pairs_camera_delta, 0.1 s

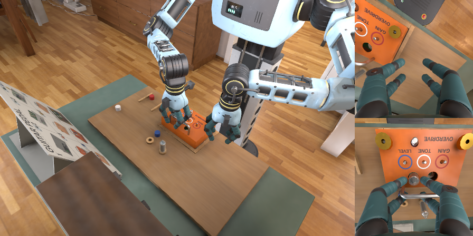R -8 8 808, 0 72 70, 73 47 -49, 24, tips 18 -20 131, 19 20 131, -19 20 131, -19 -20 131. L 141 55 740, -5 69 72, 97 19 -12, 34, tips 19 25 131, 19 -25 131, -19 -25 131, -19 25 131. Base. Camera 665, 5 -71 -71

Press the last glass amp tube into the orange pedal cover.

R: position x=+0 y=-24 z=-18 rotation rx=+0.5 ry=+1.9 rz=+1.3 grip=+7 thumb thumb_x=+0 thumb_y=-4 thumb_z=+0 index index_x=+0 index_y=+4 index_z=+0 middle middle_x=+0 middle_y=+4 middle_z=+0 ring ring_x=+0 ring_y=-4 ring_z=+1 | L: position x=-19 y=-14 z=-18 grip=-5 thumb thumb_x=+0 thumb_y=-4 thumb_z=-1 index index_x=+0 index_y=+5 index_z=-1 middle middle_x=+0 middle_y=+4 middle_z=-1 ring ring_x=+0 ring_y=-4 ring_z=-1 | base forward=+0 left=+0 turn_left=+0.0
